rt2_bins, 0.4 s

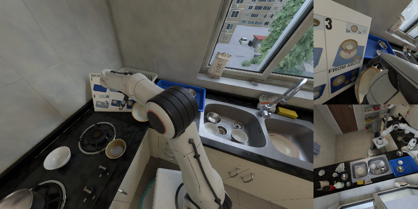R 545 391 931, -3 6 -100, 65 -76 -7, 136, tips 30 -43 163, 30 150 173, 5 171 159, -21 176 162, -52 171 125. Base. Camera 22 169 1480, 70 9 -71, 13 -99 0

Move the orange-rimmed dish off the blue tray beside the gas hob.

0 121 122 122 123 107 158 0 128 128 128 128 128 128 128 128 128 128 128 128 128 128 128 128 128 128
